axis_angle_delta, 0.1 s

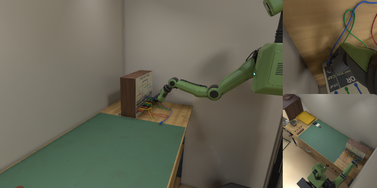R 740 -234 51, 83 -46 -32, -2 54 -84, 0, tips 16 38 124, 17 52 126, 6 45 63, -10 43 56. Base. Camera 313 1026 478, 39 -88 -28, -91 -40 1

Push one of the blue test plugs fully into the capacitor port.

position: 0.9 0.2 0.3; rotation: -0.32 -0.94 0.06 0.7; thumb: 0.1 2.0 -0.8; index: 0.4 -2.3 -1.1; middle: 0.0 0.0 0.1; ring: 0.0 0.0 0.0
base: 0.0 0.0 0.0
